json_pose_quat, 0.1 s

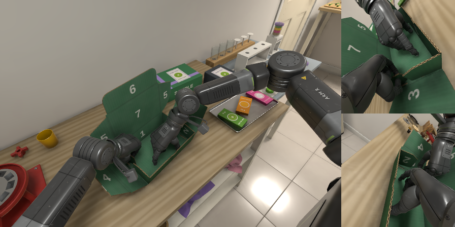R 471 -18 19, 0 -1 -100, 7 100 -1, 58, tips 15 -4 125, 16 95 125, 6 44 74, -10 41 66, -21 39 60. L 538 87 32, 22 6 -97, -29 96 0, 0, tips 15 -35 107, 19 -49 108, 7 -45 59, -10 -43 56, -22 -42 50. Base. Camera 167 179 585, 57 -43 -70, -63 -77 -4
{"right": {"position": [0.471, -0.018, 0.019], "rotation": [0.001, 0.034, 0.999, -0.005], "gripper": 0.058, "thumb": [0.015, -0.004, 0.125], "index": [0.016, 0.095, 0.125], "middle": [0.006, 0.044, 0.074], "ring": [-0.010, 0.041, 0.066], "little": [-0.021, 0.039, 0.060]}, "left": {"position": [0.538, 0.087, 0.032], "rotation": [0.115, -0.144, 0.983, 0.015], "gripper": 0.000, "thumb": [0.015, -0.035, 0.107], "index": [0.019, -0.049, 0.108], "middle": [0.007, -0.045, 0.059], "ring": [-0.010, -0.043, 0.056], "little": [-0.022, -0.042, 0.050]}, "base": [0.000, 0.000, 0.000]}

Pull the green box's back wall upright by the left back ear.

{"right": {"position": [0.463, -0.015, 0.019], "rotation": [0.001, 0.047, 0.999, -0.005], "gripper": 0.059, "thumb": [0.016, -0.004, 0.125], "index": [0.015, 0.097, 0.125], "middle": [0.006, 0.044, 0.073], "little": [-0.022, 0.039, 0.059]}, "left": {"position": [0.538, 0.090, 0.020], "rotation": [0.102, -0.143, 0.984, 0.015], "thumb": [0.020, -0.055, 0.095], "index": [0.024, -0.035, 0.096], "middle": [0.007, -0.045, 0.062]}}
